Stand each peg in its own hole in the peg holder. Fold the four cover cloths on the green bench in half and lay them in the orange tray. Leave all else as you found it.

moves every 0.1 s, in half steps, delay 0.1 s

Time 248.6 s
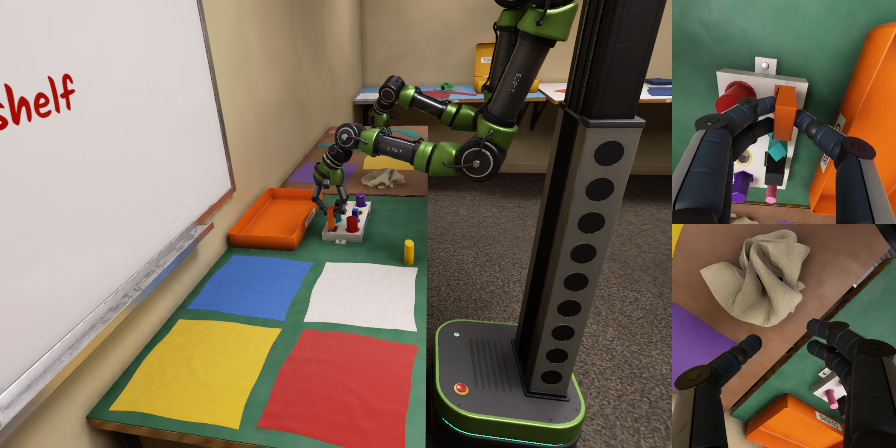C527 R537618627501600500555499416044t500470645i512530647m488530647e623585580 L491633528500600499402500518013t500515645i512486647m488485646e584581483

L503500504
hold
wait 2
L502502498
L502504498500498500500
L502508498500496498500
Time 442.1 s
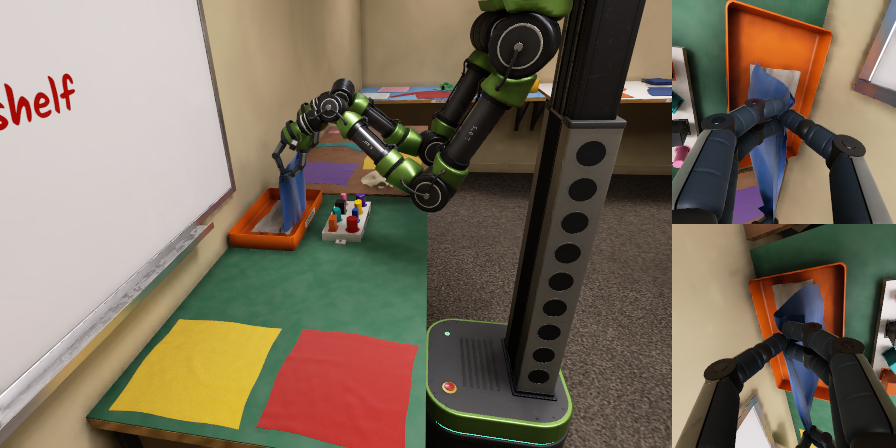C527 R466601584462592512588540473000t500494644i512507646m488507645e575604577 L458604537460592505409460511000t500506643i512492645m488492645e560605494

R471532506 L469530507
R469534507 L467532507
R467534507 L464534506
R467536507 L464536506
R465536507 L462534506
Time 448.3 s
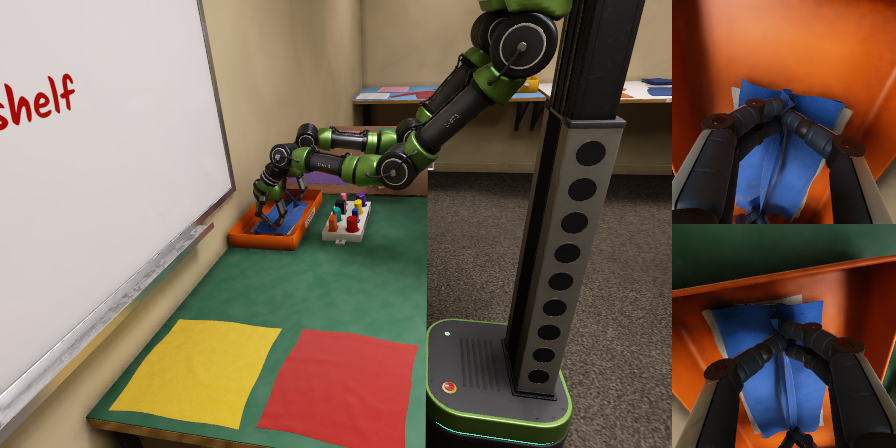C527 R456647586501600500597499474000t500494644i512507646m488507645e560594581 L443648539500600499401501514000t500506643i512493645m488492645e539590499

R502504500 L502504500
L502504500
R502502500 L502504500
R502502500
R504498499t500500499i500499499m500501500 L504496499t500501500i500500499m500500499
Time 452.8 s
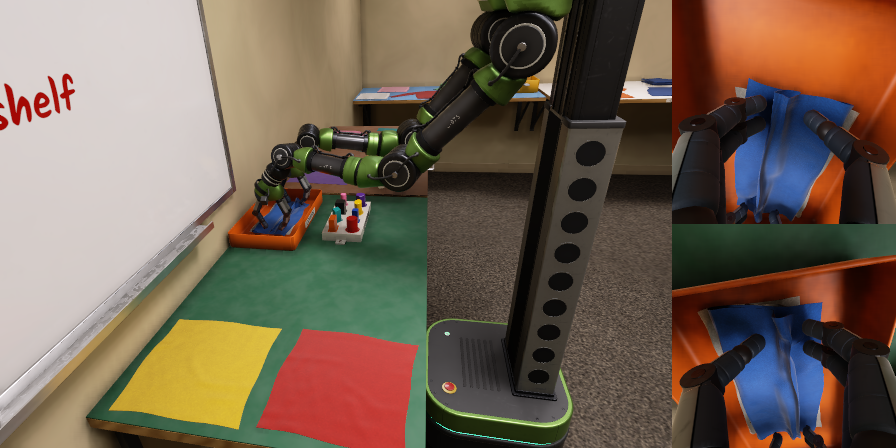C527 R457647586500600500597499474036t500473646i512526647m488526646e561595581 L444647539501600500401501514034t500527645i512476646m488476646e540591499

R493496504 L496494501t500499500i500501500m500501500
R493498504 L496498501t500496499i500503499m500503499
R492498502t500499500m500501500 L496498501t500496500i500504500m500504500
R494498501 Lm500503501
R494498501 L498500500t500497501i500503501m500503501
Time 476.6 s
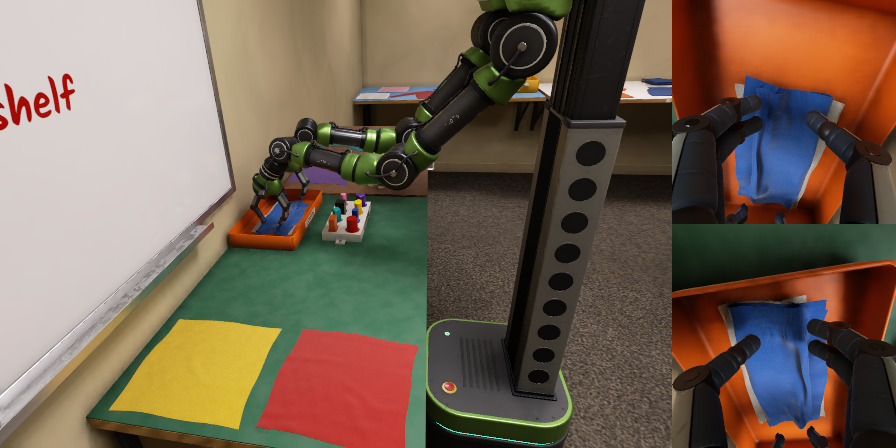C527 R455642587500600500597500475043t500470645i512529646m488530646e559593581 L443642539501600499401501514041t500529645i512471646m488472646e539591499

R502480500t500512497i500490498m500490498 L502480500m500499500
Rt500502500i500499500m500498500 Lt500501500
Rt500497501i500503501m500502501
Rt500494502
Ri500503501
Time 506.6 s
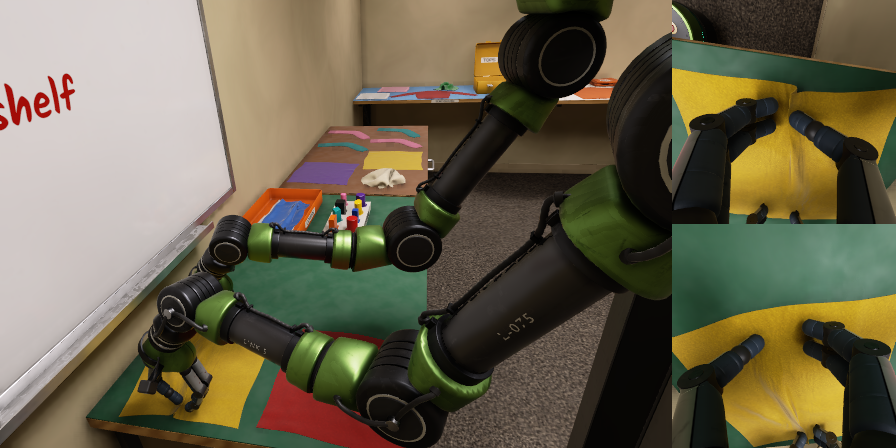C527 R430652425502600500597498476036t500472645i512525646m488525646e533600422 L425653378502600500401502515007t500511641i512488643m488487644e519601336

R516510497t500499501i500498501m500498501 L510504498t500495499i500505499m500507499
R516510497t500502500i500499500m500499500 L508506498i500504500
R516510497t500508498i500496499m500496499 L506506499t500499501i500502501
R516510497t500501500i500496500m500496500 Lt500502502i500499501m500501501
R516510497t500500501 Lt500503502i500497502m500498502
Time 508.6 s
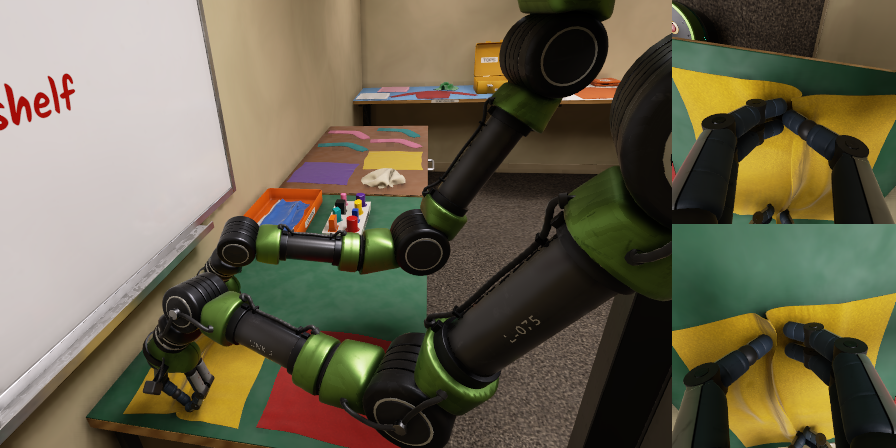C527 R434652424502600500597498476010t500481643i512507645m488507645e536602421 L427652378502600500401502516000t500507642i512494644m488493644e520602335

R502506500
Rt500503500i500498500m500498500 Lt500506503
R500506500t500501501i500500501
R500506500m500500501
R500508500m500500501
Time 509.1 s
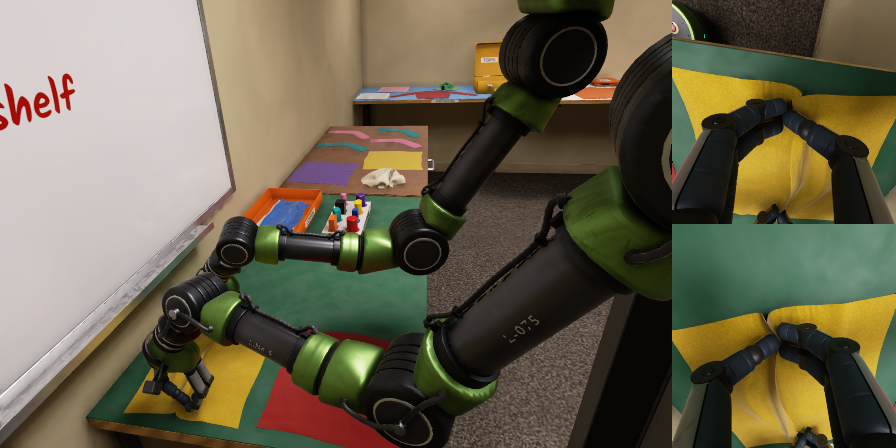C527 R434652424503600500597497476000t500487642i512502644m488501644e536601421 L427652378502600500401502516000t500507642i512494644m488493644e520602335

R500508500i500499500
R498508500m500499500
Ri500498500
R496508501
hold
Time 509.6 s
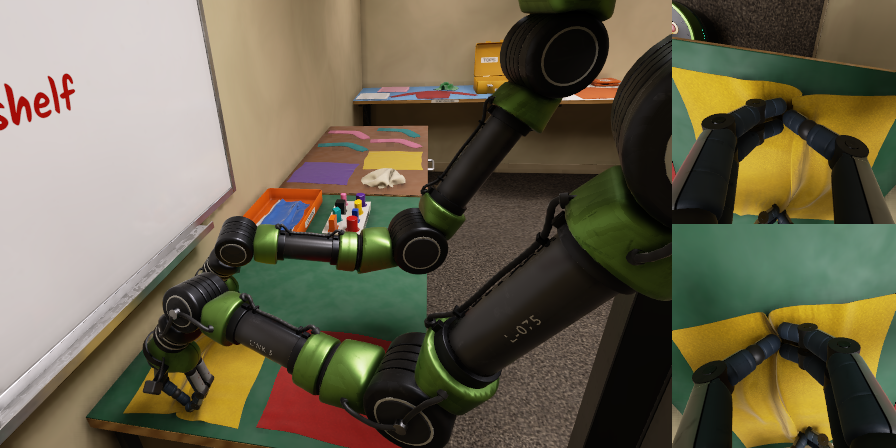C527 R434652424503600500597497476000t500488642i512503644m488502644e535601421 L427652378501600500401501515000t500508643i512494644m488493644e520602336

R498506500
R498506500
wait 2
R500506500 L502502500500500500500
L504500499t500507503i500493502m500494502
L504494499t500508503i500492502m500492502
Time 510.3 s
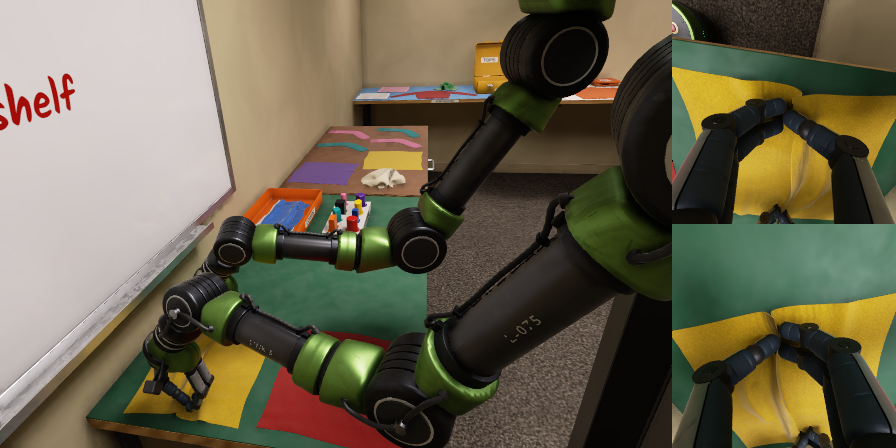C527 R433652425503600500597497475000t500487643i512504645m488501644e535601421 L427652378501600500401501515000t500509643i512492645m488492645e520602335

L504486497t500509502i500492501m500492501
L500482498500500502500t500509502i500493501m500493501
L498484500t500506501
L496490501t500505500i500495500m500495500
L496494501t500504500i500496500m500496500
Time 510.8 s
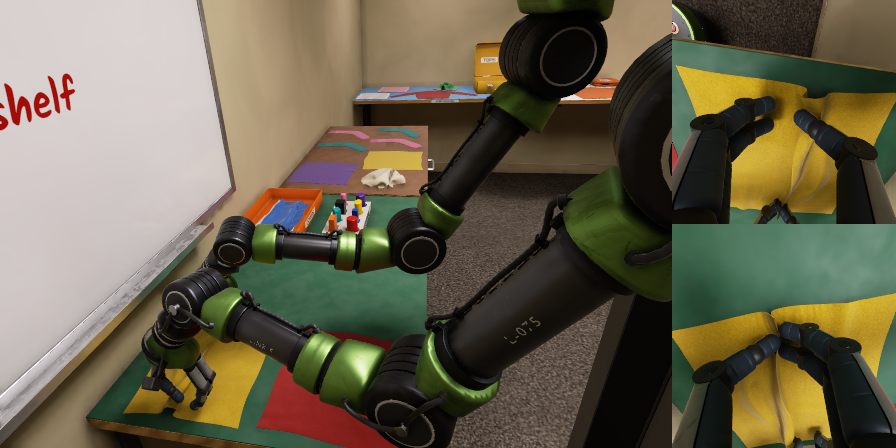C527 R433652425504600500597497475000t500487643i512504645m488501644e535601421 L427650377501600500401501515019t500519646i512483646m488483646e521603335

L494498501t500504500i500495500m500495500
L494498501t500504500i500496500m500496500
R500506500 L494500501t500504500i500496500m500496500
L494498501t500504500i500496500m500496500
L494500501
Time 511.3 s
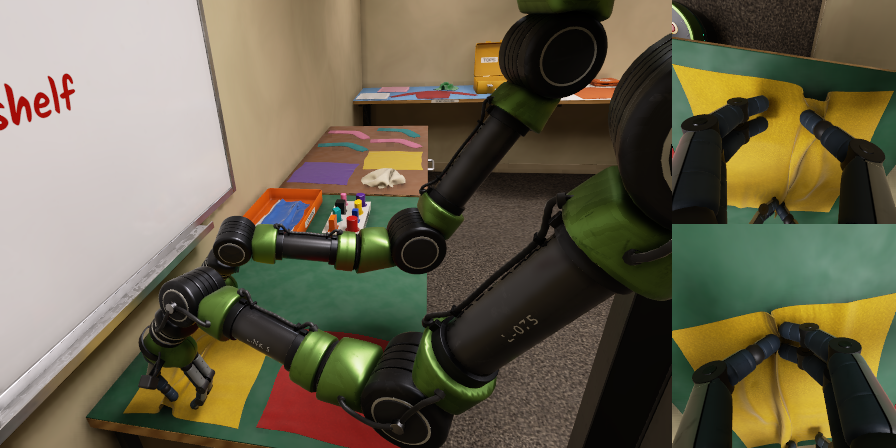C527 R433652425504600500597497475000t500487643i512504645m488501644e535601421 L426649378501600500401501515032t500525646i512477646m488477646e520602336

hold
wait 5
L500500502
hold
hold
hold
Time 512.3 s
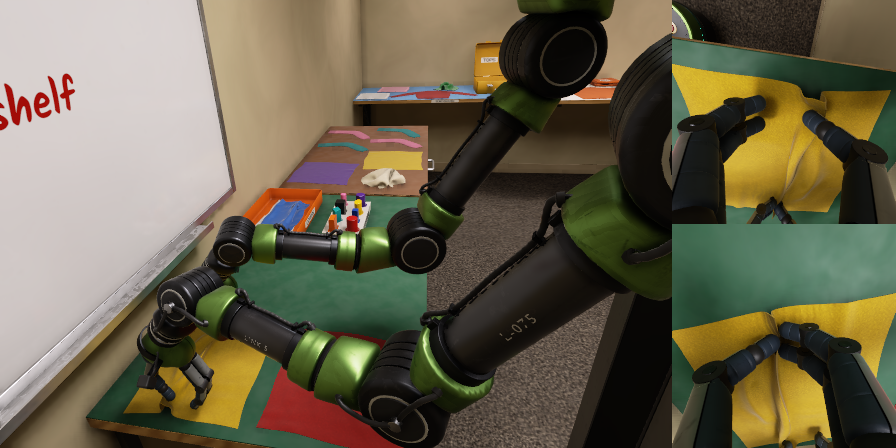C527 R433652425504600500597497475000t500487643i512504645m488501644e535601421 L425649378501600500401501515036t500527646i512474646m488474646e519601336

L500500500t500499500
Lt500495499i500503500m500503500
Lt500496500
L498500500t500496499
L498502500t500491497i500507498m500507498
L498504500t500498500i500501500m500501500
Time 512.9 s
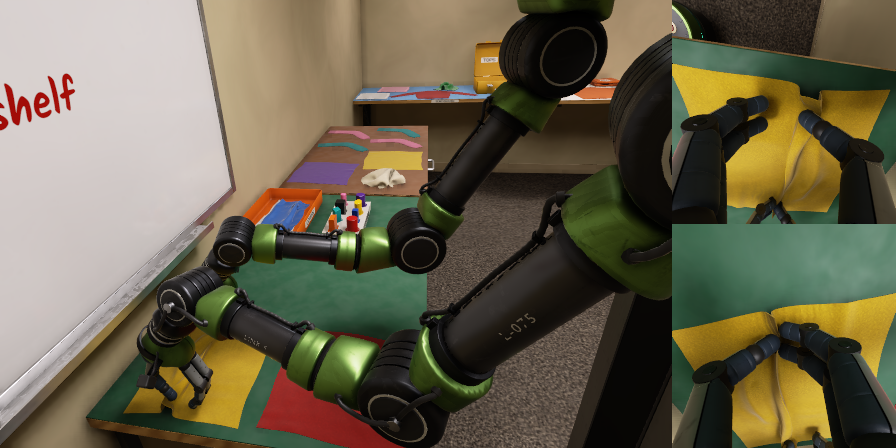C527 R433652425504600500597497475000t500487643i512504645m488501644e535601421 L425650378501600500401501515029t500522645i512477646m488477646e519601336

L498506500t500494499i500504499m500504499
L500506500t500502501i500499501m500499501
L500504500t500503501
hold
Lt500503501
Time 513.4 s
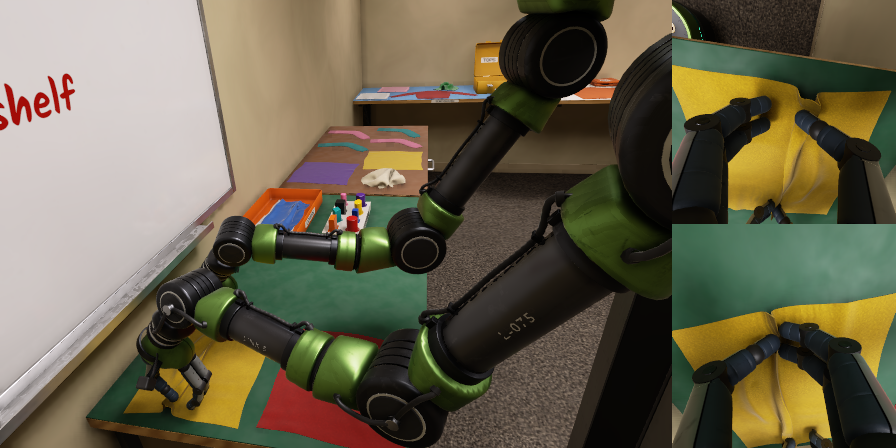C527 R433652425504600500597497475000t500487643i512504645m488501644e535601421 L425651378501600500401501515025t500521645i512479646m488479646e518601336

hold
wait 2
L500502500
L500504500
L500508500
L500508500
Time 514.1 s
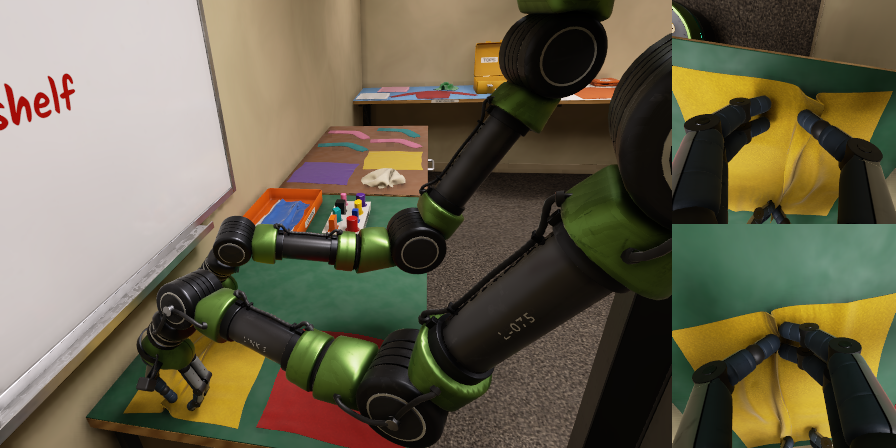C527 R433652425504600500597497475000t500487643i512504645m488501644e535601421 L424651378501600500401501515026t500522646i512479646m488479646e518601336

L502510500
L502508500
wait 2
Lt500498500i500501500m500501500
L500508500t500494498i500504499m500504499
L498508500t500489497i500508498m500508498
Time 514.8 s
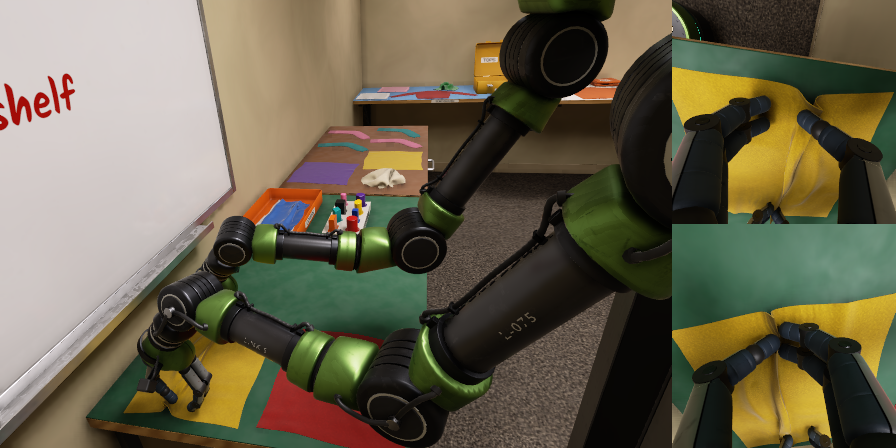C527 R433652425503600500597497475000t500487643i512504645m488501644e535601421 L424652378500600500401500515026t500521645i512479646m488479646e518601336

L496506501t500486495i500511497m500511497
L492506502t500489496i500512497m500511497
L490504500t500493497i500511497m500508497
L492502500t500496499i500509498m500506499
L492502500t500497500
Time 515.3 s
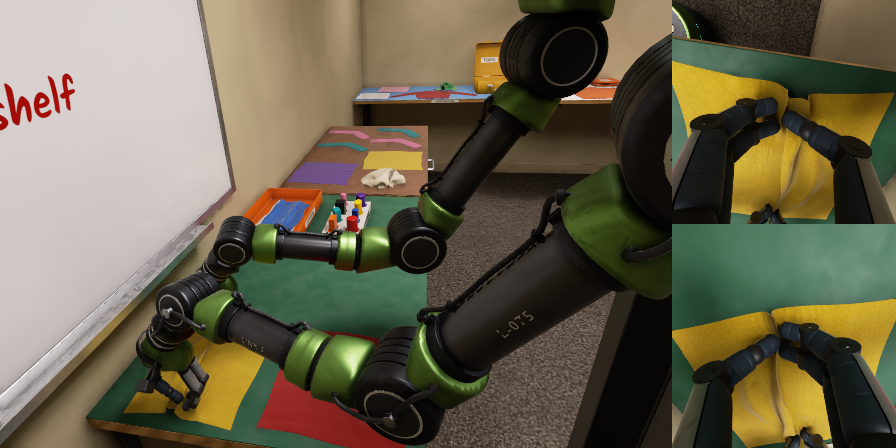C527 R433652425503600500597497475000t500487643i512504645m488501644e535601421 L424652378501600500401501515001t500507640i512487644m488490643e517600337

L494502501
L496504501t500500501i500504500m500501500
Lt500502502i500502501m500499501
L500506500t500504502i500501501m500498501
Lt500504502i500500501m500497502
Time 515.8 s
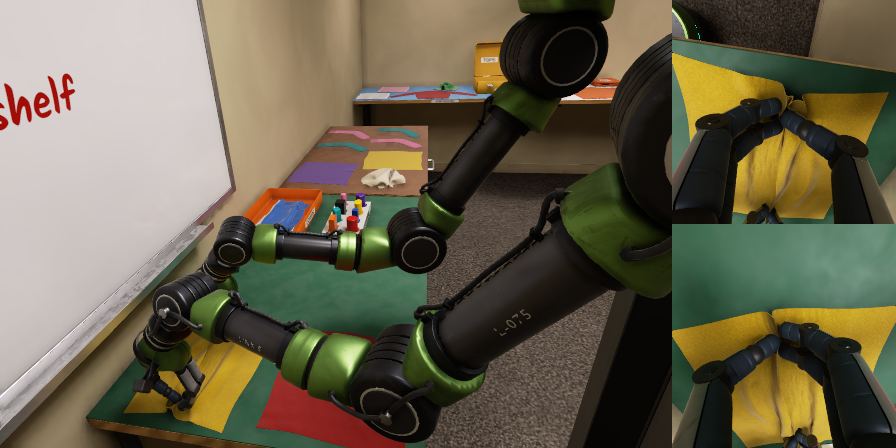C527 R433652425503600500597497475000t500487643i512504645m488501644e535601421 L422652378501600500401501515000t500506642i512489644m488492644e516600337

Lt500504502
Lt500504502i500499502m500497502
hold
Lt500502501i500500501
L502506500t500498500i500503500m500501500
Lt500497499
Lt500497499m500502500
L500504500t500497499i500504499
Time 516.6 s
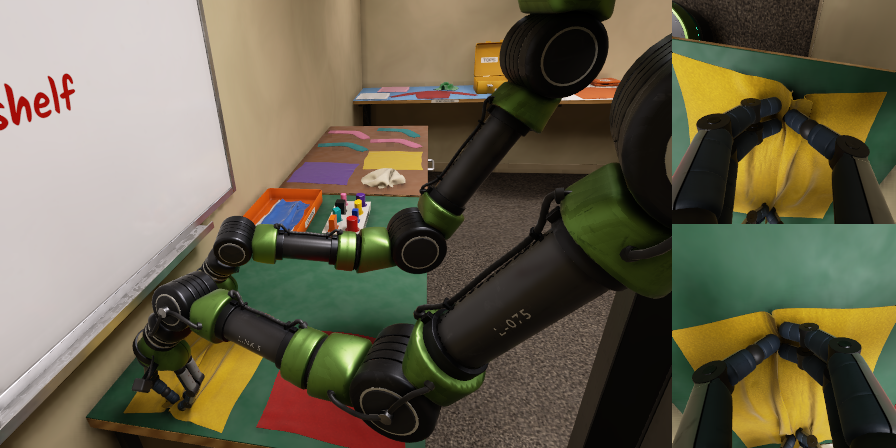C527 R433652425503600500597497475000t500487643i512504645m488501644e535601421 L422652379501600500401501515002t500509644i512489645m488491645e516600337

hold
L500504500
Lm500502500
Lt500499500
Li500502500m500502499
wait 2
Lm500502500
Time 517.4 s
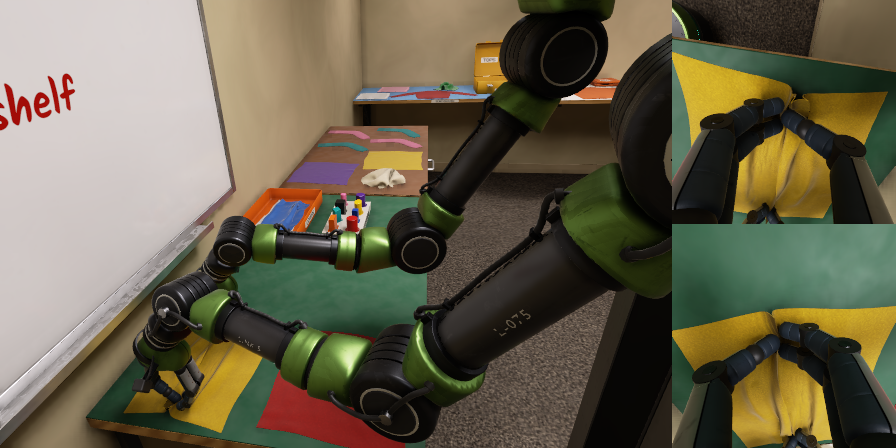C527 R433652425503600500597497475000t500487643i512504645m488501644e535601421 L422652379501600500401501515000t500506643i512492645m488493645e516600337

hold
R500502500 L500500500
R500498500 L500496500t500498500i500503500
R500488500500500502500 L500486500
R500478498 L502476500500500502500
R500466498499500504500 L504468501t500498499i500504499m500502499
R502462498 L506464501t500497499m500503499
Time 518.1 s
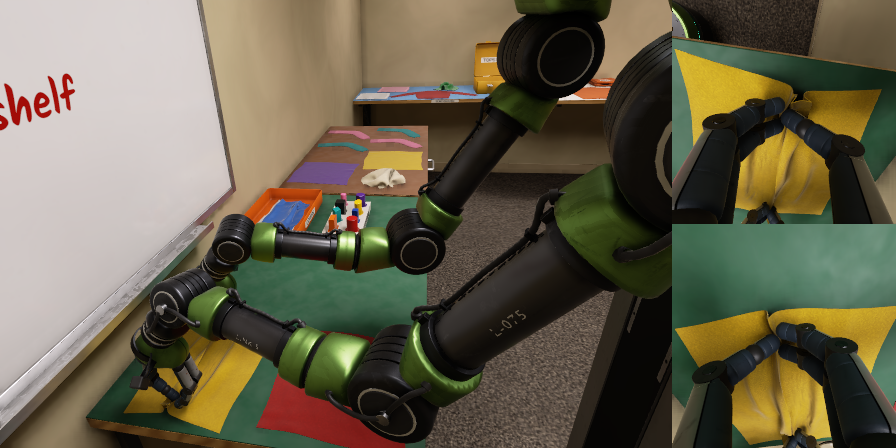C527 R433650425503600500597497475000t500487643i512501644m488501644e535601421 L422650379500600500401500515000t500506644i512492646m488493645e516600337

R502462498499500504500 L504464501
R500464500 L502464502
R500466498t500501500 L500468502
R500472500500500502500 L502474502
R500480498 L502482500
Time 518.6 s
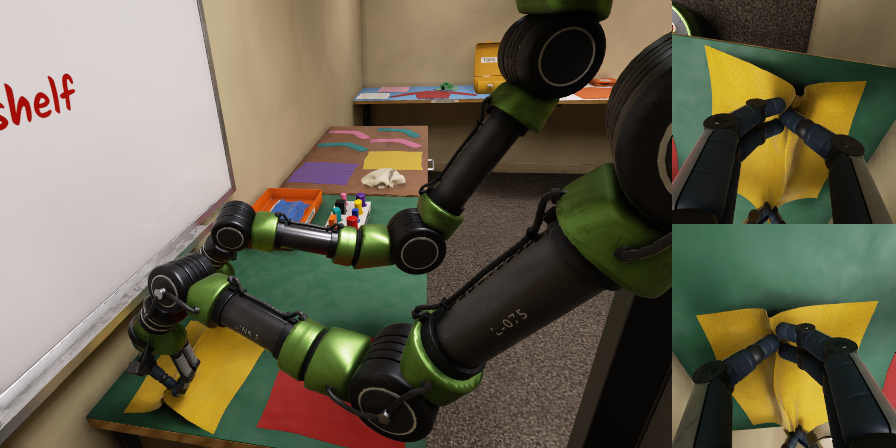C527 R432643424501600499597499475000t500487643i512501644m488501644e535601421 L422643379500600500401500515000t500506644i512493646m488494645e516600337

R502488500i500499500
Rm500499500 L502494500
hold
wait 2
R502492500 L502492500
R502484500 L502484500
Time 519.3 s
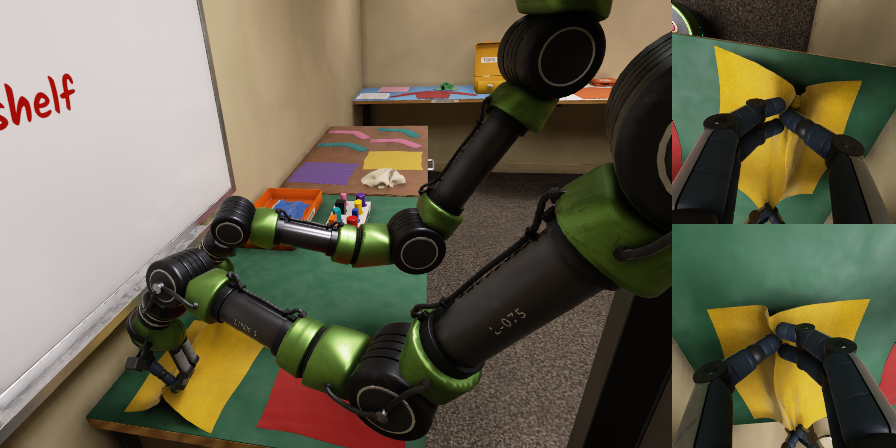C527 R432641424500600499597500475000t500488643i512501645m488500644e535601421 L422642379500600500401500515000t500506644i512493646m488494645e516599337

R500470498 L502470500
R500458498 L502458500
R500448498502502500500 L502448500500498500500
R502442500 L504442499
R502440500 L504440499
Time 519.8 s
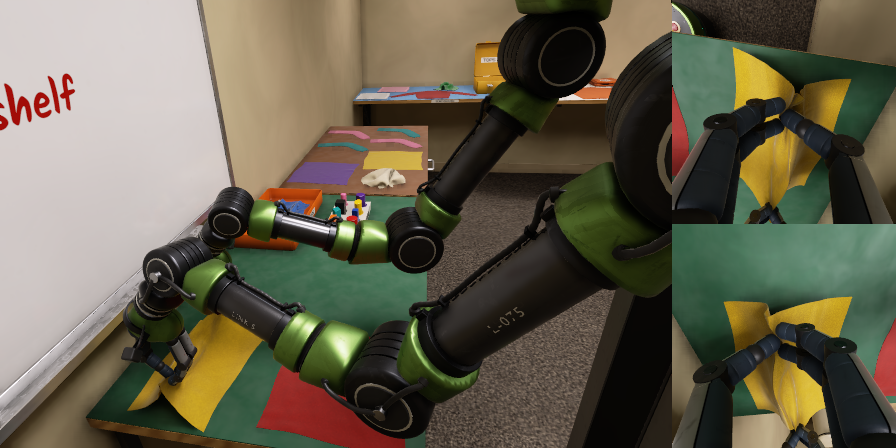C527 R432635424500600500597500475000t500488643i512501645m488500644e534600421 L422636379500600500401500515000t500506644i512493646m488494645e515599338

R502440500500502500500 L502440500
R500440500 L502440500500498500500
R500440500500502500500 L502442500
R502440500500502502500 L502440500500498502500
R502440500 L502440500
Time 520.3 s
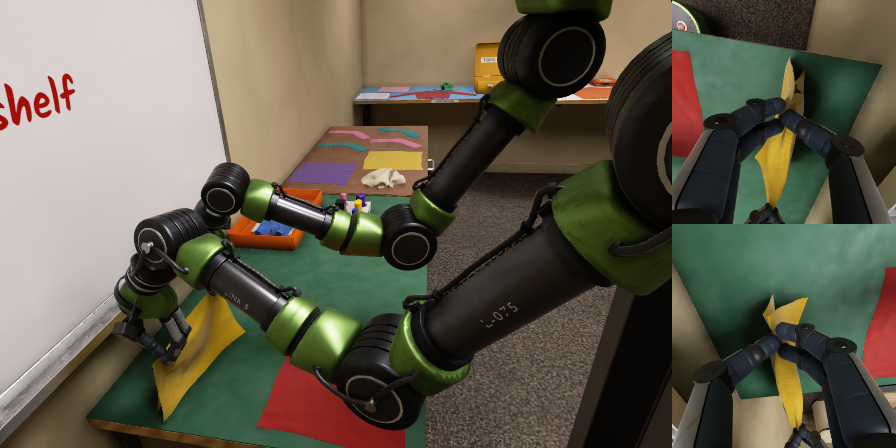C527 R432623424500600500597500474000t500488643i512501645m488500644e530598421 L423624379500600500401500514000t500506644i512493646m488494645e513597339

R502438498501502504500 L504438499501498504500
R502438498 L504440499
R502442500502504502500 L502440500499498504500
R502446500 L502446500
R502456500500502502500 L502456500
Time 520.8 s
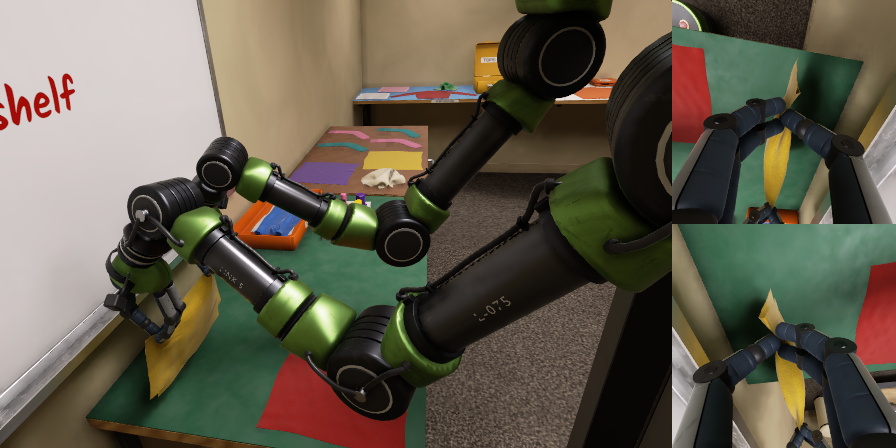C527 R432611424498600501596502472000t500488643i512501645m488500644e527595421 L423612379498600501401498513000t500506644i512493646m488494645e510595341

R502466500500502502500 L502468500500500502500
L502480500
hold
hold
hold
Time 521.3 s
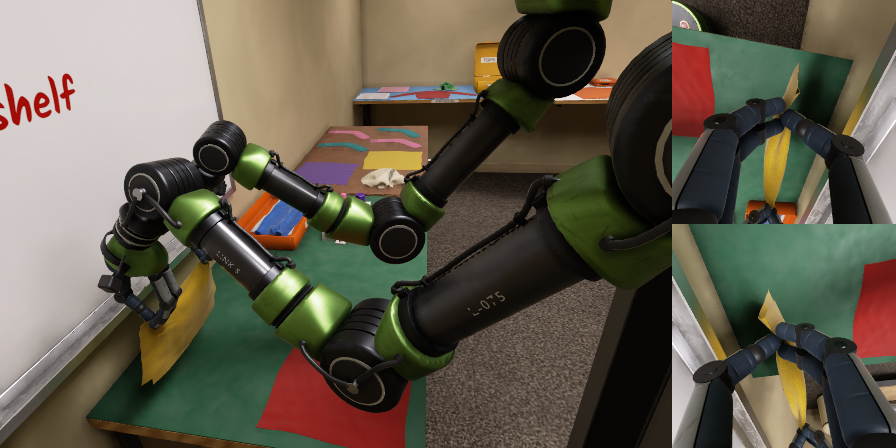C527 R432605424497600501596503471000t500488643i512501645m488500644e525594420 L423605379496600500401496512000t500506644i512493646m488494645e509593342

R502498500
hold
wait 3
B500496500
B500490500
B500482500
